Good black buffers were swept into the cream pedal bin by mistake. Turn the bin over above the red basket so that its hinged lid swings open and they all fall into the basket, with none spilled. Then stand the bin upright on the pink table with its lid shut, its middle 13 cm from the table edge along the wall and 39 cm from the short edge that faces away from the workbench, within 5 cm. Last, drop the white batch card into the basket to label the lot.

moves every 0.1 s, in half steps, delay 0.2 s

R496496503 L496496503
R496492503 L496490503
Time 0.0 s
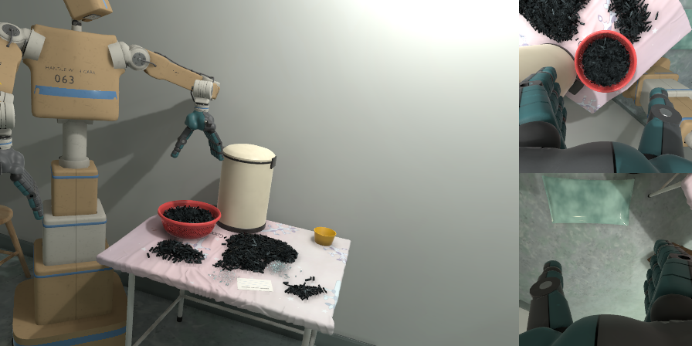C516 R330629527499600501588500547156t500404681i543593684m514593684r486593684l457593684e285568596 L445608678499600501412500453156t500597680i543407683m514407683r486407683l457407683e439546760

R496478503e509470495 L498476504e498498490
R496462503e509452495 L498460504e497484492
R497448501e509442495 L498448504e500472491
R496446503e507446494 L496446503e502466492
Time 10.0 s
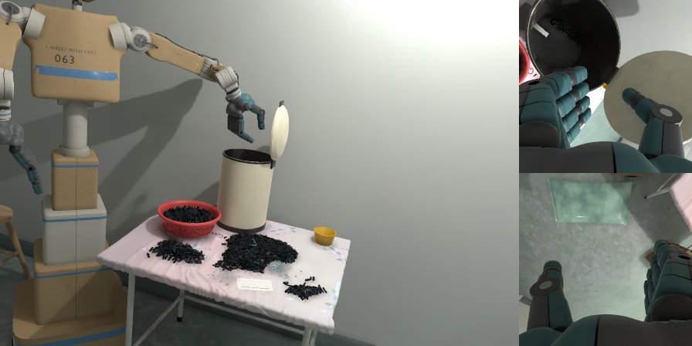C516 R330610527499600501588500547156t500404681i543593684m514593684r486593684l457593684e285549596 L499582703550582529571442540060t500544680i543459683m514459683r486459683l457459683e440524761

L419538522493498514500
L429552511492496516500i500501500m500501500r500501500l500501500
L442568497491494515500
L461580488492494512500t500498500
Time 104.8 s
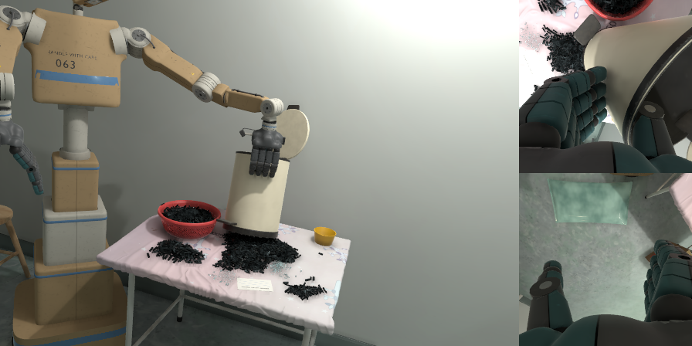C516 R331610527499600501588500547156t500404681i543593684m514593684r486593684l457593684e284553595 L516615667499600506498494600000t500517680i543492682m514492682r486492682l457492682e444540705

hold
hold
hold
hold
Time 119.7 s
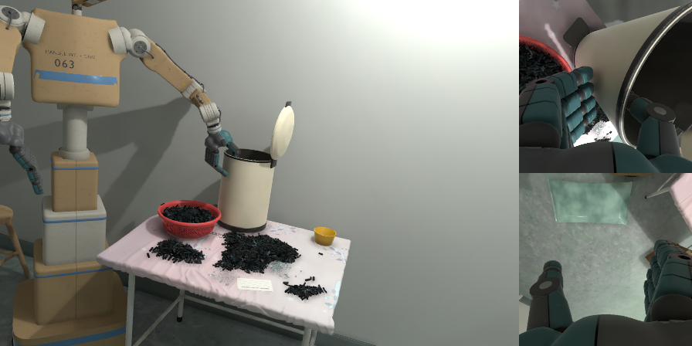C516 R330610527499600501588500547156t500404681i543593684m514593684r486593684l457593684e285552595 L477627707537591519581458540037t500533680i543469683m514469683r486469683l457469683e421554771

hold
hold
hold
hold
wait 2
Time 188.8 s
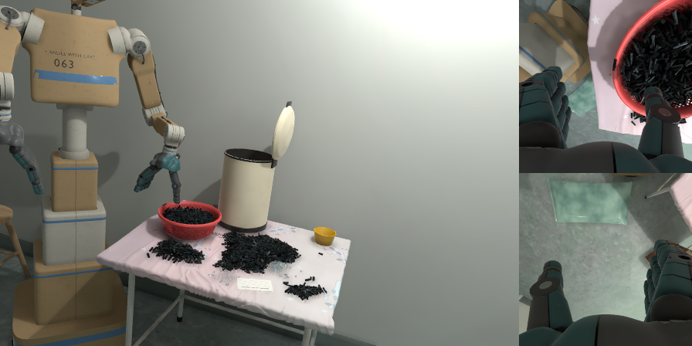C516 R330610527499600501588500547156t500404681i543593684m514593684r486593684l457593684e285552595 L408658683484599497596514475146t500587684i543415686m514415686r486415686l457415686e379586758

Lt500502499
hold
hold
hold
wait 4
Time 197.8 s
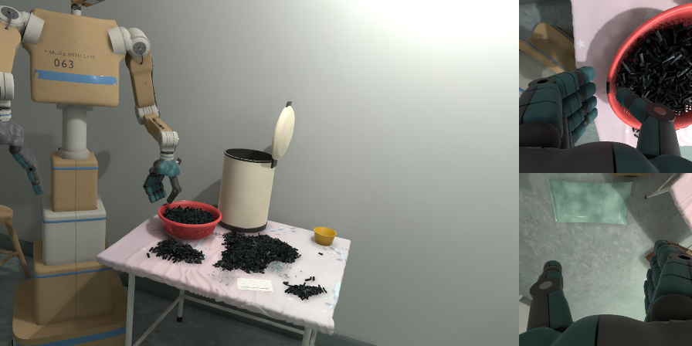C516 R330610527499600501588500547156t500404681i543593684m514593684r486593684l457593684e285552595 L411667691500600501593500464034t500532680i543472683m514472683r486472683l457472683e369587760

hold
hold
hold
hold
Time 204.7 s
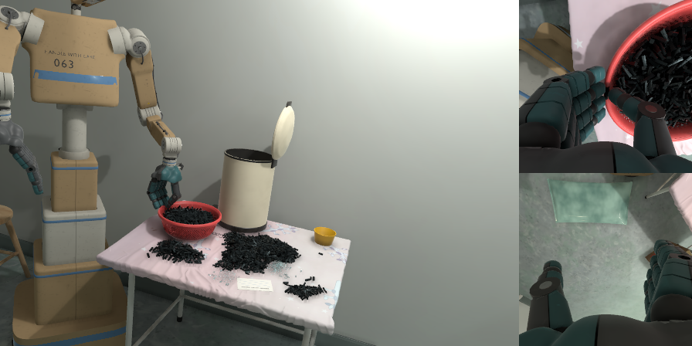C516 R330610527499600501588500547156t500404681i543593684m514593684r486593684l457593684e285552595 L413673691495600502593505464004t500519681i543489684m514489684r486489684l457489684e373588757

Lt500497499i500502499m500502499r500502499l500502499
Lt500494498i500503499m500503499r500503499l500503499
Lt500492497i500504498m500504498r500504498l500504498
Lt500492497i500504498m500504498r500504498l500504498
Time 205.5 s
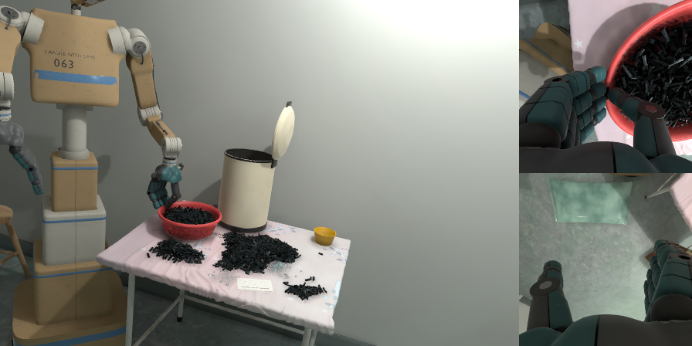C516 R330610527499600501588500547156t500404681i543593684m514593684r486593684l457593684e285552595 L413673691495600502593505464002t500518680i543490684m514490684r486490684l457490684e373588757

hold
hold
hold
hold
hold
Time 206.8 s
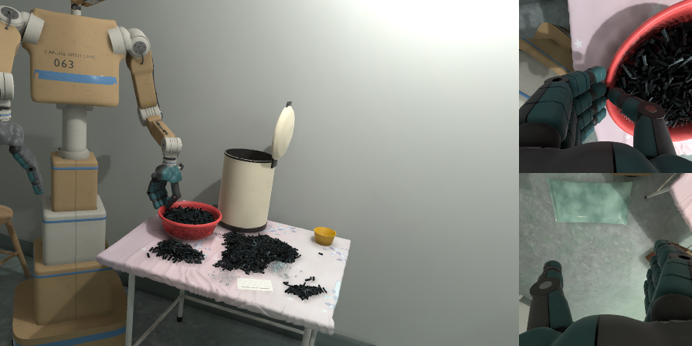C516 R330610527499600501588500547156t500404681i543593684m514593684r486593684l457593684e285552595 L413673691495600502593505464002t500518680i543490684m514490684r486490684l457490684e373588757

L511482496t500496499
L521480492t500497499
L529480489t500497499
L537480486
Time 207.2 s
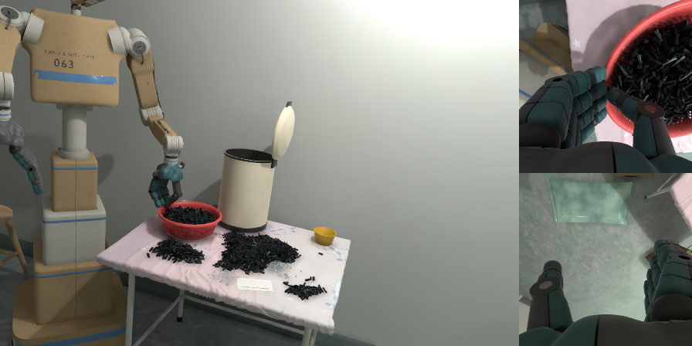C516 R330610527499600501588500547156t500404681i543593684m514593684r486593684l457593684e285552595 L415670690496600502593505464000t500516679i543492683m514492683r486492683l457492683e375587758

L543480485t500496498
L543484485i500502499m500502499r500502499l500502499
L538488485t500495498
L521492492t500496499
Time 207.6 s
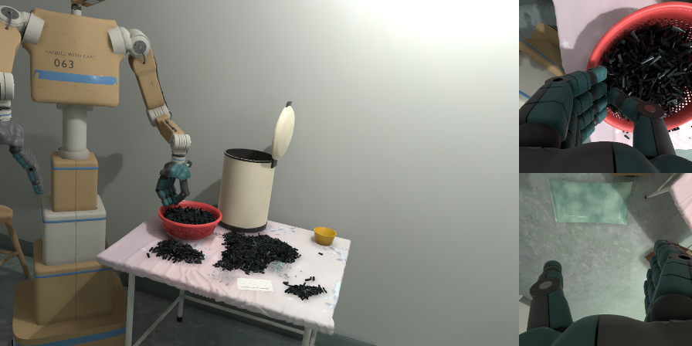C516 R331610527499600501588500547156t500404681i543593684m514593684r486593684l457593684e285552595 L424667686495600502593505464000t500515679i543492683m514492683r486492683l457492683e384586756

L505494498
hold
hold
hold
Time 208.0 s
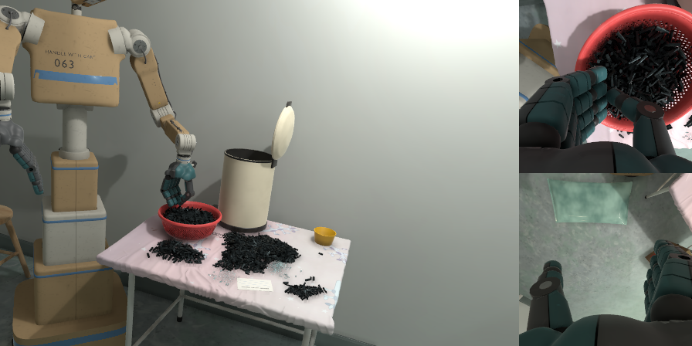C516 R330610527499600501588500547156t500404681i543593684m514593684r486593684l457593684e285552595 L428666685495600502593505464000t500515679i543492683m514492683r486492683l457492683e390585754

hold
hold
hold
hold
hold
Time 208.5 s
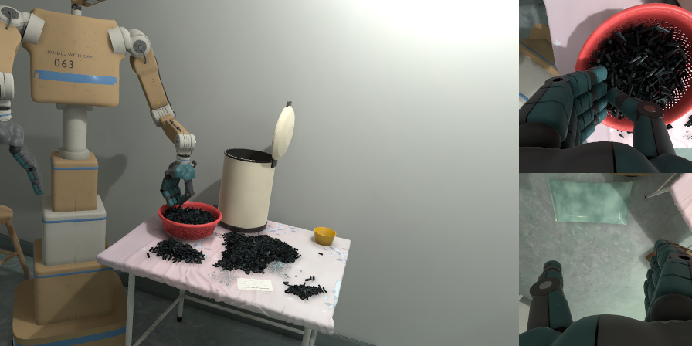C516 R330610527499600501588500547156t500404681i543593684m514593684r486593684l457593684e285552595 L428666685495600502593505464000t500515679i543492683m514492683r486492683l457492683e389585754

hold
hold
hold
hold
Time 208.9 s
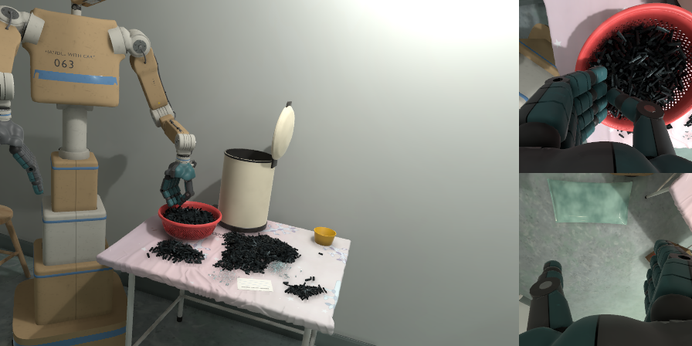C516 R330610527499600501588500547156t500404681i543593684m514593684r486593684l457593684e285552595 L428666685495600502593505464000t500515679i543492683m514492683r486492683l457492683e389585754

hold
hold
Lt500503502i500495502m500495502r500495502l500495502
Lt500525509i500478507m500478507r500478507l500478507
Lt500550510i500443508m500443508r500443508l500443508
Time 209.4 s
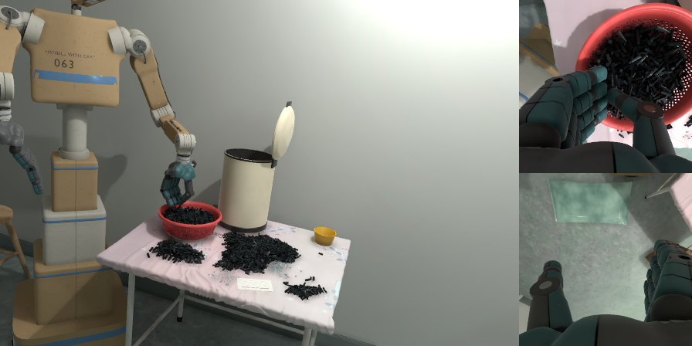C516 R330610527499600501588500547156t500404681i543593684m514593684r486593684l457593684e285552595 L428666685495600502593505464000t500515679i543492683m514492683r486492683l457492683e389585754

Lt500568503i500427501m500427501r500427501l500427501
Lt500558498i500438495m500438495r500438495l500438495
Lt500543492i500464492m500464492r500464492l500464492
Lt500526492i500483494m500483494r500483494l500483494
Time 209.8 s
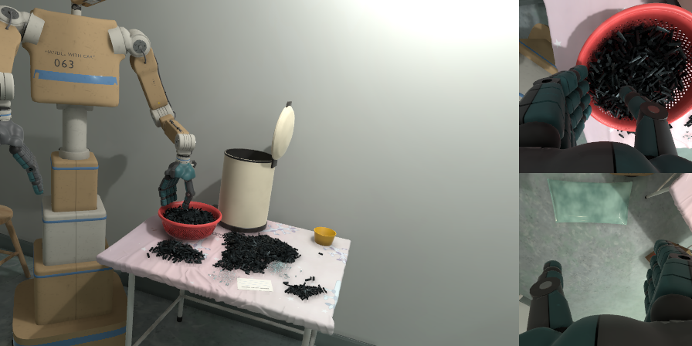C516 R330610527499600501588500547156t500404681i543593684m514593684r486593684l457593684e285552595 L428666685495600502593505464079t500550690i543445692m514445692r486445692l457445692e389585754

Lt500516493
hold
hold
Lt500503499
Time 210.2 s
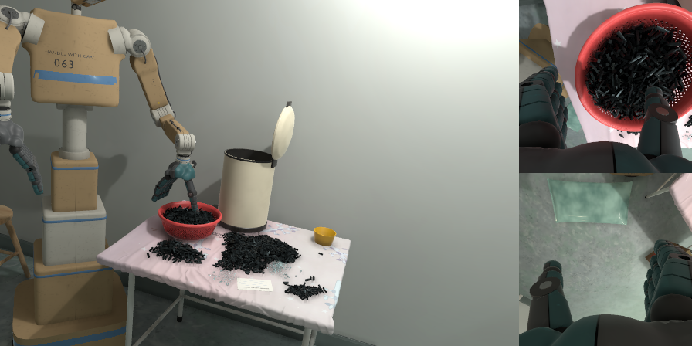C516 R330610527499600501588500547156t500404681i543593684m514593684r486593684l457593684e285552595 L428666685495600502593505464154t500589684i543409684m514409684r486409684l457409684e389585754

hold
hold
hold
hold
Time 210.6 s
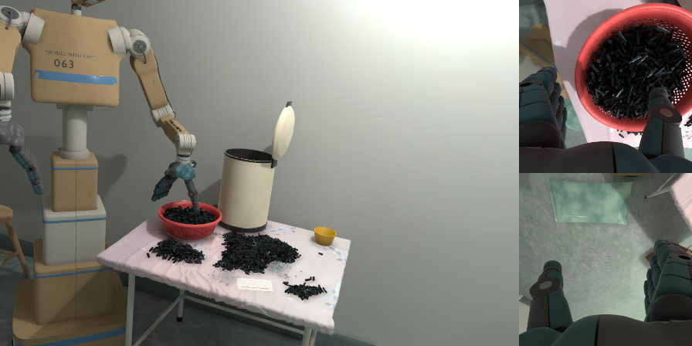C516 R330610527499600501588500547156t500404681i543593684m514593684r486593684l457593684e285552595 L428666685495600502593505464156t500597680i543407684m514407684r486407684l457407684e389585754

hold
hold
hold
hold
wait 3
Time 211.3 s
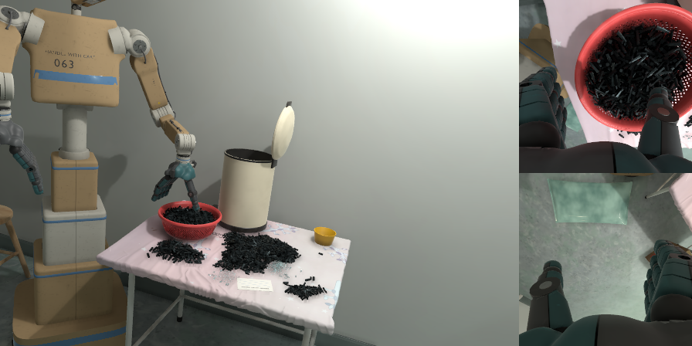C516 R330610527499600501588500547156t500404681i543593684m514593684r486593684l457593684e285552595 L428666685495600502593505464156t500597680i543407684m514407684r486407684l457407684e389585754

hold
hold
hold
hold
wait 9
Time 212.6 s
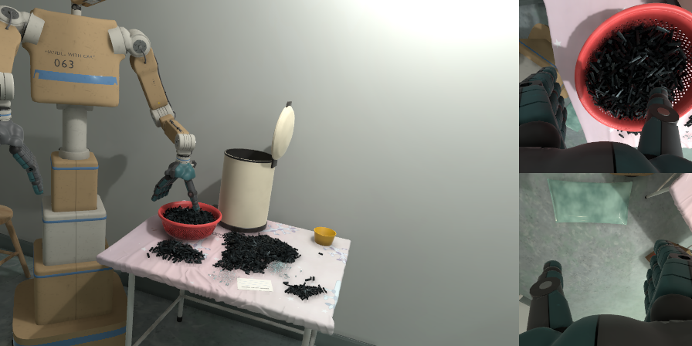C516 R330610527499600501588500547156t500404681i543593684m514593684r486593684l457593684e285552595 L428666685495600502593505464156t500597680i543407684m514407684r486407684l457407684e389585754

hold
hold
hold
hold
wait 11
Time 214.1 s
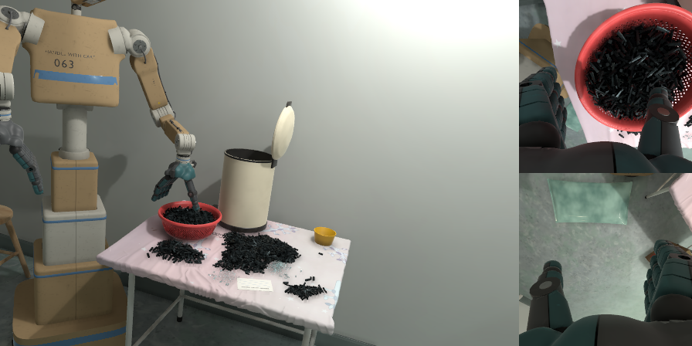C516 R330610527499600501588500547156t500404681i543593684m514593684r486593684l457593684e285552595 L428666685495600502593505464156t500597680i543407684m514407684r486407684l457407684e389585754

hold
hold
hold
hold
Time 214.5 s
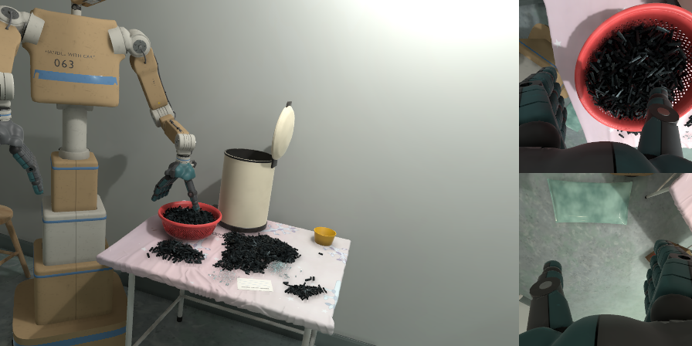C516 R330610527499600501588500547156t500404681i543593684m514593684r486593684l457593684e285552595 L428666685495600502593505464156t500597680i543407684m514407684r486407684l457407684e389585754

hold
hold
hold
hold
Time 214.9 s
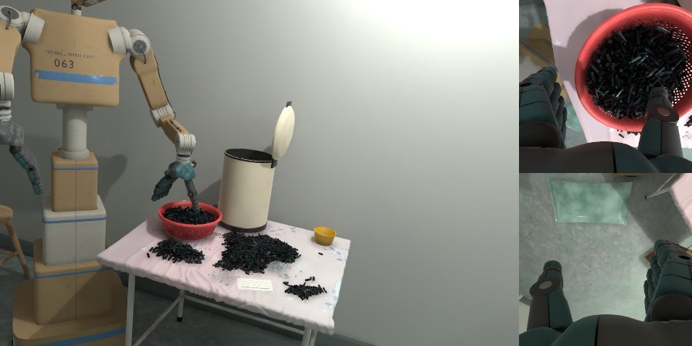C516 R330610527499600501588500547156t500404681i543593684m514593684r486593684l457593684e285552595 L428666685495600502593505464156t500597680i543407684m514407684r486407684l457407684e389585754

hold
hold
hold
hold
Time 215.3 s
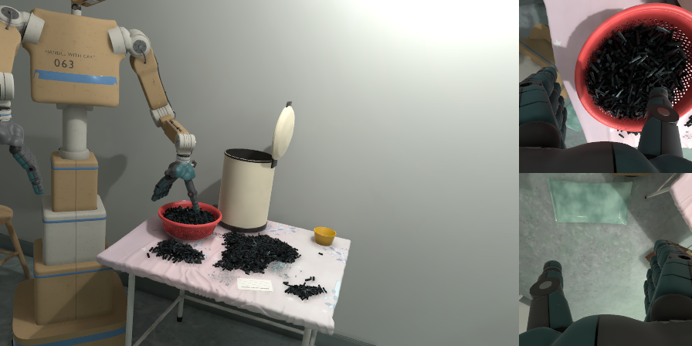C516 R330610527499600501588500547156t500404681i543593684m514593684r486593684l457593684e285552595 L428666685495600502593505464156t500597680i543407684m514407684r486407684l457407684e389585754

hold
hold
hold
hold
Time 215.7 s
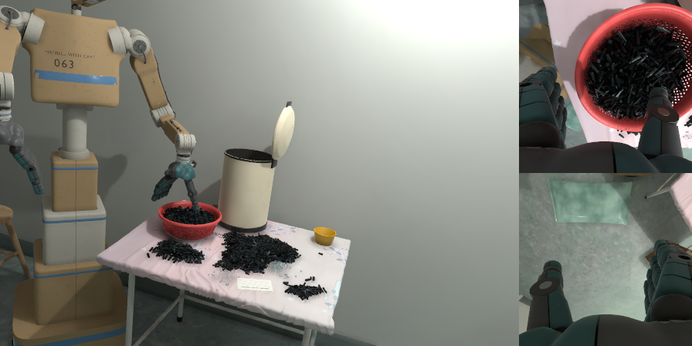C516 R330610527499600501588500547156t500404681i543593684m514593684r486593684l457593684e285552595 L428666685495600502593505464156t500597680i543407684m514407684r486407684l457407684e389585754

hold
hold
hold
hold
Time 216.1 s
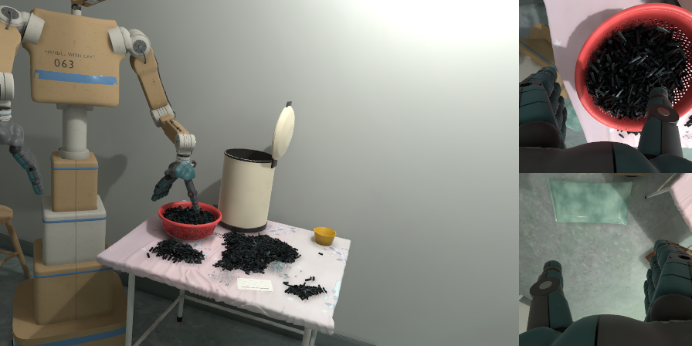C516 R330610527499600501588500547156t500404681i543593684m514593684r486593684l457593684e285552595 L428666685495600502593505464156t500597680i543407684m514407684r486407684l457407684e389585754

hold
hold
hold
hold
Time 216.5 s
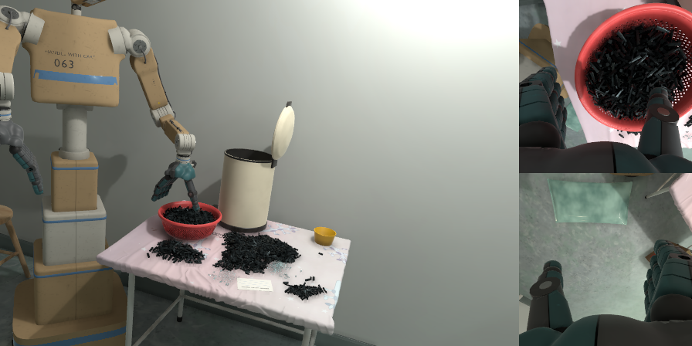C516 R330610527499600501588500547156t500404681i543593684m514593684r486593684l457593684e285552595 L428666685495600502593505464156t500597680i543407684m514407684r486407684l457407684e389585754

hold
hold
hold
hold
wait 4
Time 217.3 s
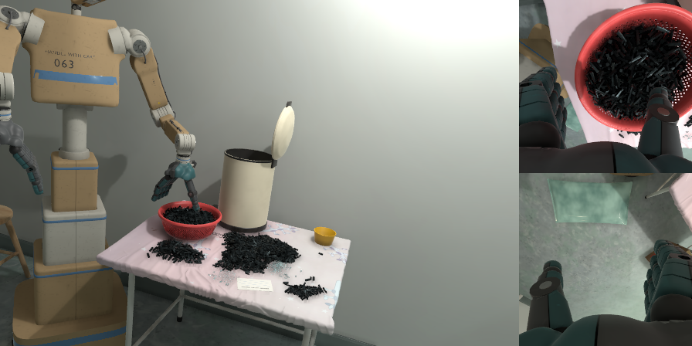C516 R330610527499600501588500547156t500404681i543593684m514593684r486593684l457593684e285552595 L428666685495600502593505464156t500597680i543407684m514407684r486407684l457407684e389585754

hold
hold
hold
hold
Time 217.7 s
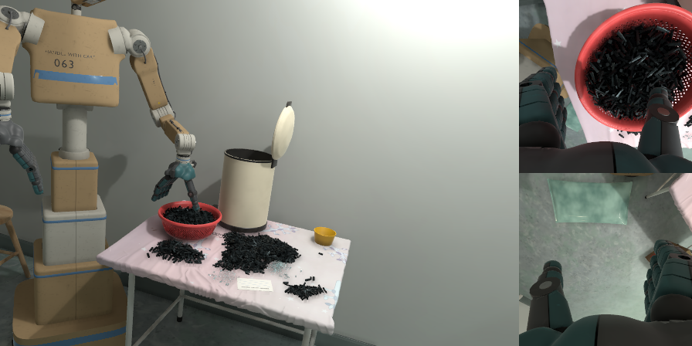C516 R330610527499600501588500547156t500404681i543593684m514593684r486593684l457593684e285552595 L428666685495600502593505464156t500597680i543407684m514407684r486407684l457407684e389585754

hold
hold
hold
hold
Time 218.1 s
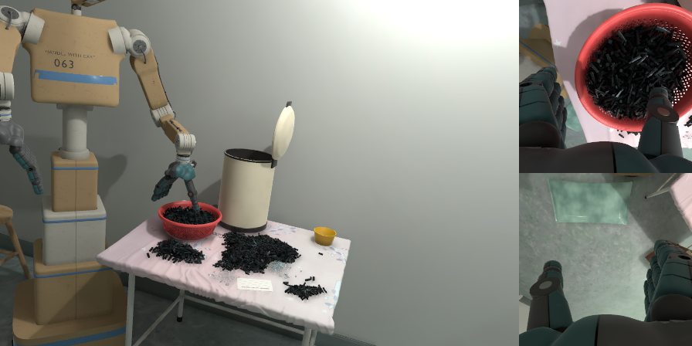C516 R330610527499600501588500547156t500404681i543593684m514593684r486593684l457593684e285552595 L428666685495600502593505464156t500597680i543407684m514407684r486407684l457407684e389585754

hold
hold
hold
hold
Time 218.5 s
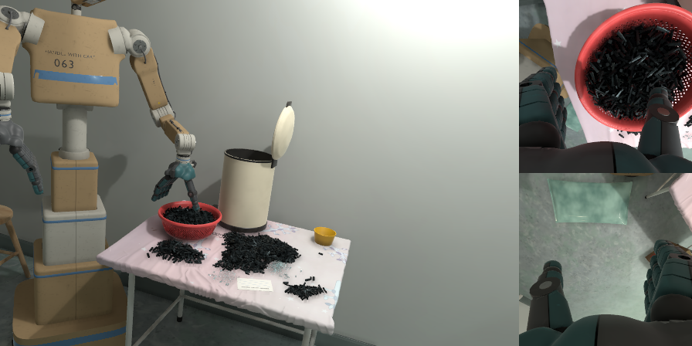C516 R330610527499600501588500547156t500404681i543593684m514593684r486593684l457593684e285552595 L428666685495600502593505464156t500597680i543407684m514407684r486407684l457407684e389585754

hold
hold
hold
hold
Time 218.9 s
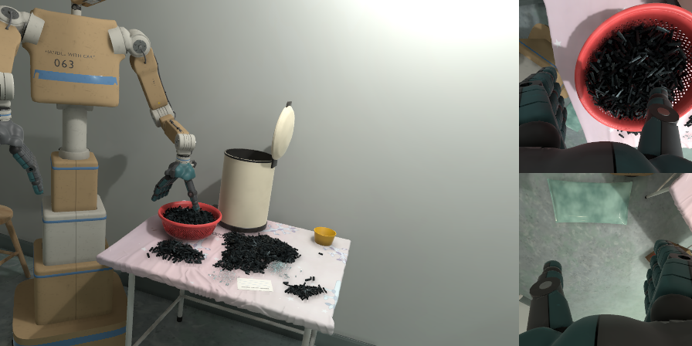C516 R330610527499600501588500547156t500404681i543593684m514593684r486593684l457593684e285552595 L428666685495600502593505464156t500597680i543407684m514407684r486407684l457407684e389585754

hold
hold
L501492498499498497500t500499500i500501500m500501500r500501500l500501500
L518466489500492491500t500494500i500506500m500506500r500506500l500506500
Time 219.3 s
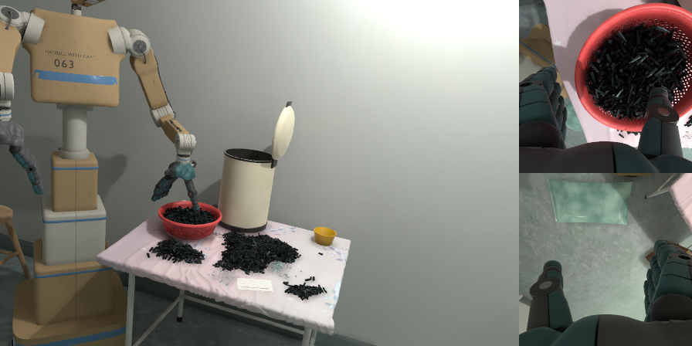C516 R330610527499600501588500547156t500404681i543593684m514593684r486593684l457593684e285552595 L428666685495600502593505464156t500597680i543407684m514407684r486407684l457407684e389585754

L540440477502484486500t500488500i500512500m500512500r500512500l500512500
L550426468501478483500i500512500m500512500r500512500l500512500
L553422467500476482500t500490499i500511500m500511500r500511500l500511500
L555420466500476480500t500491499i500511500m500511500r500511500l500511500
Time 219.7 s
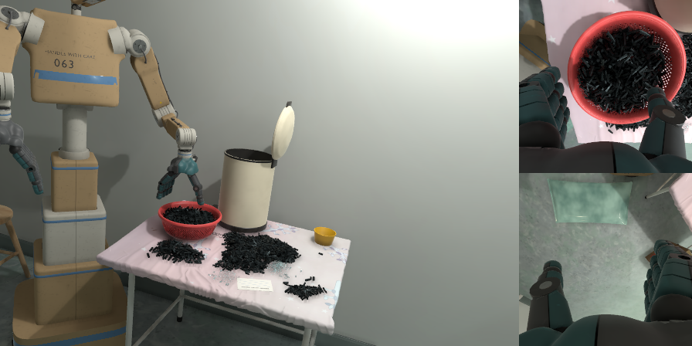C516 R330610527499600501588500547156t500404681i543593684m514593684r486593684l457593684e285552595 L434657681503600502596498472148t500589682i543415684m514415684r486415684l457415684e392584753

L557420463501474478500t500490499i500511500m500511500r500511500l500511500
L558422461499472478500t500490500i500511500m500511500r500511500l500511500
L561422460499472479500t500489500i500511500m500511500r500511500l500511500
L562424461500472480500t500489500i500511500m500511500r500511500l500511500
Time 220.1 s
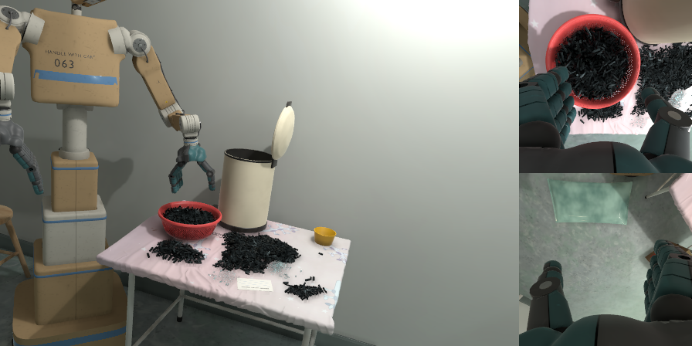C516 R331610527499600501588500547156t500404681i543593684m514593684r486593684l457593684e285552595 L447641673517598504598484491124t500578681i543429684m514429684r486429684l457429684e402582747

L564424462501472478500t500489500i500511500m500511500r500511500l500511500
L566426462501470478500t500490500i500511500m500511500r500511500l500511500
L567428465502470481500t500489500i500511500m500511500r500511500l500511500
L565430469504470482500t500489500i500511500m500511500r500511500l500511500
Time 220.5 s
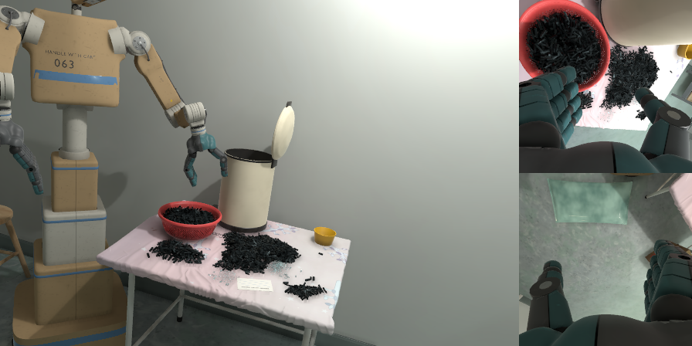C516 R331610527499600501588500547156t500404681i543593684m514593684r486593684l457593684e285553595 L460627665529595508595471510103t500569681i543440684m514440684r486440684l457440684e411579736

L565432475506468483500t500489500i500512500m500512500r500512500l500512500
L569436479507466486500t500489500i500512500m500512500r500512500l500512500
L576438480507468486500t500489500i500505500m500505500r500505500l500505500
L580440484507470486500t500489500i500505500m500505500r500505500l500505500
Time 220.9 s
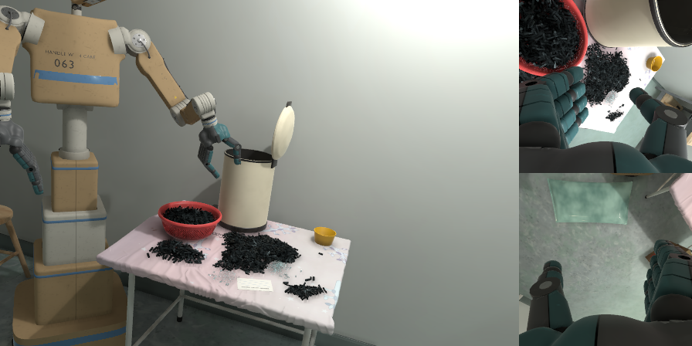C516 R331610527499600501588500547156t500404681i543593684m514593684r486593684l457593684e285553595 L476612658537591519585458531079t500558681i543453684m514453684r486453684l457453684e420573720

L584440486504470486500t500498499i500501499m500501499r500501499l500501499
L587444490501474487500t500495499i500505499m500505499r500505499l500505499
L590444496501476487500t500498500i500502500m500502500r500502500l500502500
L590446505500478487500t500495500i500501500m500501500r500501500l500501500
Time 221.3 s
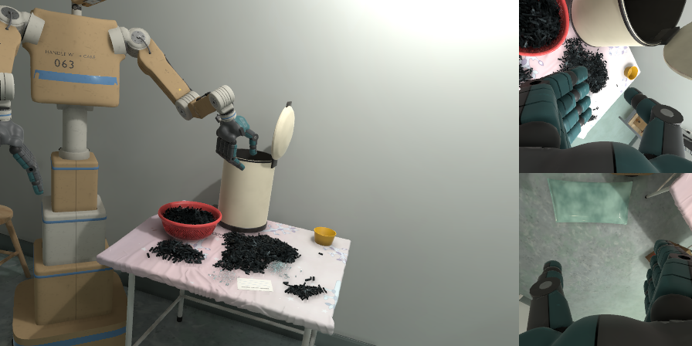C516 R331610527499600501588500547156t500404681i543593684m514593684r486593684l457593684e285553595 L497598654539586534569448551062t500548681i543460684m514460684r486460684l457460684e429562703

L589448513497482488500t500495500
L588452524495486487500t500495500i500502500m500502500r500502500l500502500
L586454534495486487500t500487497i500505499m500505499r500505499l500505499
L580460546494488489500t500498500i500501500m500501500r500501500l500501500
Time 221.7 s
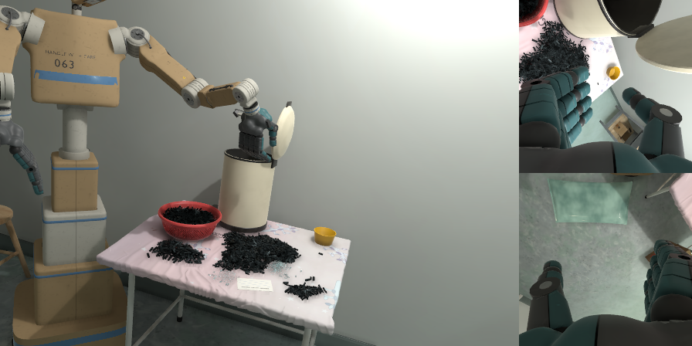C516 R331610527499600501588500547156t500404681i543593684m514593684r486593684l457593684e284553596 L518588655539583541555444561057t500544680i543462683m514462683r486462683l457462683e436546692

L571468555494492489500i500498500m500498500r500498500l500498500
L562476566496496489500
L549482569500498491500
L530488573507496494500
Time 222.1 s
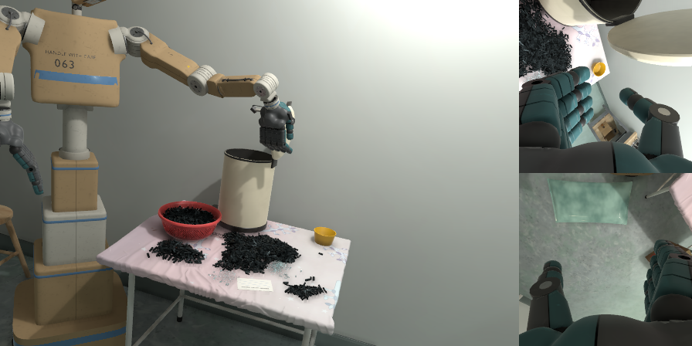C516 R331610527499600501588500547156t500404681i543593684m514593684r486593684l457593684e284553596 L536581665541581542545442568051t500540680i543463683m514463683r486463683l457463683e442532689

L506492571515496496500
L483492565520496496500
L468492560524496496500
L458492551524496496500
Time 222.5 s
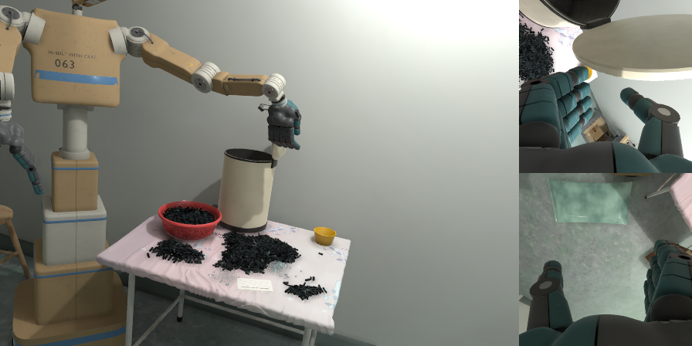C516 R330610527499600501588500547156t500404681i543593684m514593684r486593684l457593684e284553595 L543578680542576549541436565054t500541680i543462683m514462683r486462683l457462683e444529693

L454496547524498496500
L448500540523500493500
L445500532519500493500
L443502518513502495500i500501500
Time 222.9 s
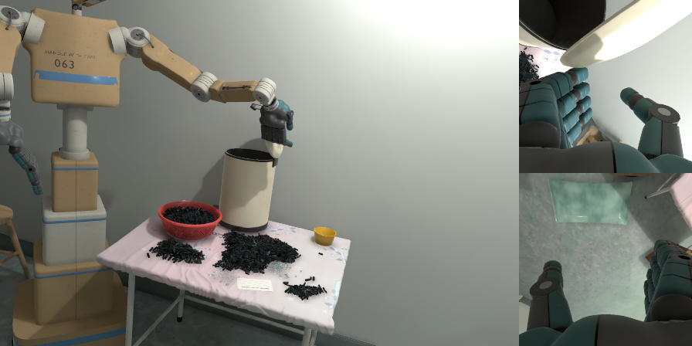C516 R330610526499600501588500547156t500404681i543593684m514593684r486593684l457593684e284553595 L535577689544566561537425554055t500541680i543461683m514461683r486461683l457461683e443540703

L443502504511504496500
L443504489508508497500
L448504474503510499500
L457504460499510502500
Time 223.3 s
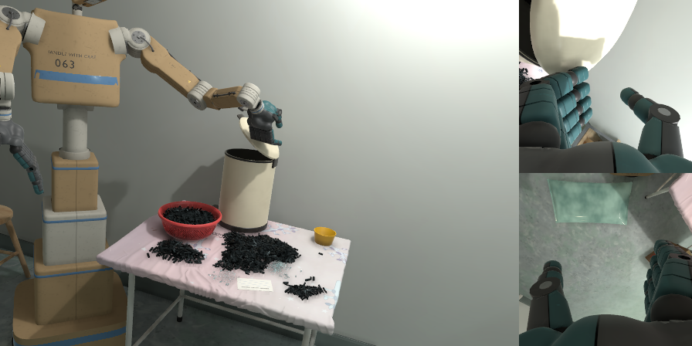C516 R330610527499600501588500547156t500404681i543593684m514593684r486593684l457593684e284553595 L523578692549558565535418546054t500541680i543461683m514461683r486461683l457461683e439550712

L465504448496512503500
L472502438494514504500
L475500431491514505500
L477496425489516504500
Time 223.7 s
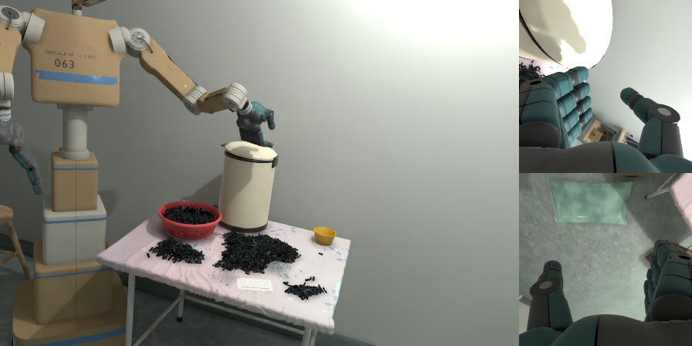C516 R330610527499600501588500547156t500404681i543593684m514593684r486593684l457593684e285553595 L515579681554559560540419543054t500541680i543461683m514461683r486461683l457461683e435557711

L479492426489516504500
L485494456494510504500
hold
L498498504
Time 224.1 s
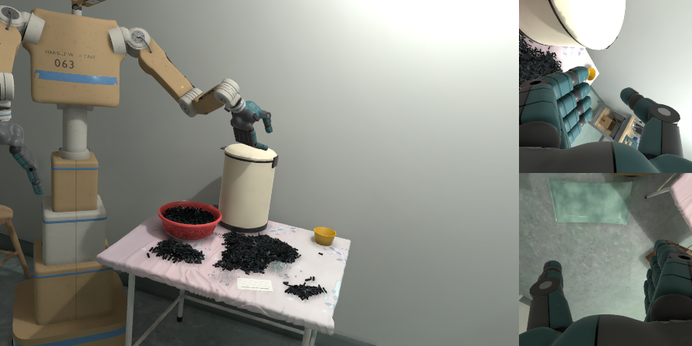C516 R330610527499600501588500547156t500404681i543593684m514593684r486593684l457593684e285553595 L511580667558564550547423544054t500541680i543461683m514461683r486461683l457461683e432558703

hold
hold
L495494502
hold
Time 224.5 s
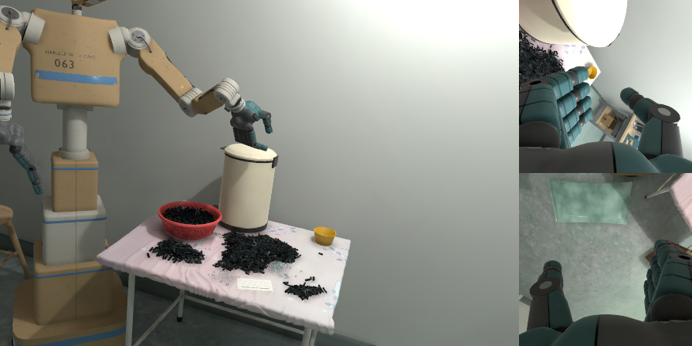C516 R331610527499600501588500547156t500404681i543593684m514593684r486593684l457593684e285553595 L511580665558565549548424544054t500541680i543461683m514461683r486461683l457461683e432558702

hold
hold
hold
hold
hold
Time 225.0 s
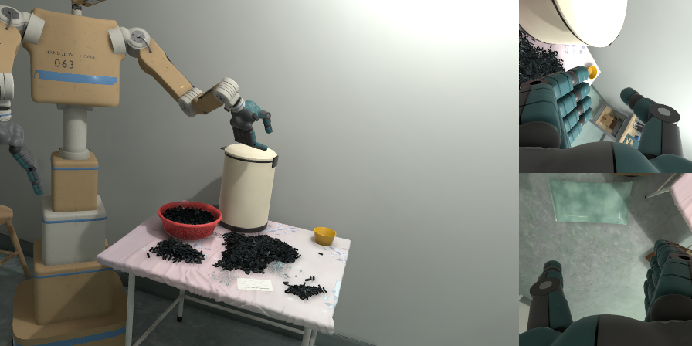C516 R330610527499600501588500547156t500404681i543593684m514593684r486593684l457593684e285553595 L511579665558565549548424544054t500541680i543461683m514461683r486461683l457461683e432558702

hold
hold
hold
hold
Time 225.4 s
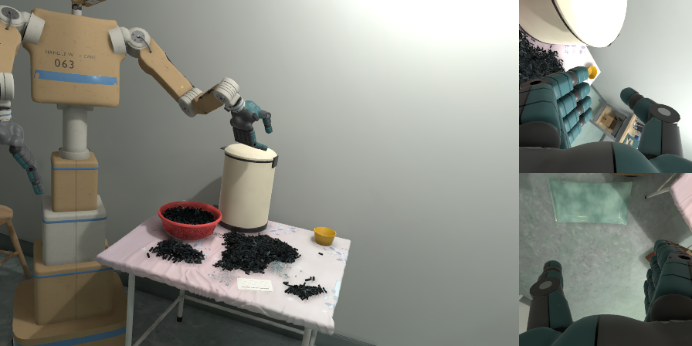C516 R330610527499600501588500547156t500404681i543593684m514593684r486593684l457593684e285553595 L511579665558565549548424544054t500541680i543461683m514461683r486461683l457461683e432558703

hold
hold
hold
hold
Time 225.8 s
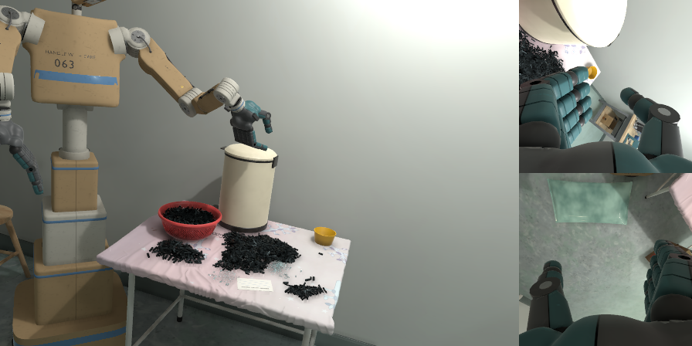C516 R330610527499600501588500547156t500404681i543593684m514593684r486593684l457593684e285553595 L511579665558565549548424544054t500541680i543461683m514461683r486461683l457461683e432558702

hold
hold
hold
hold
hold
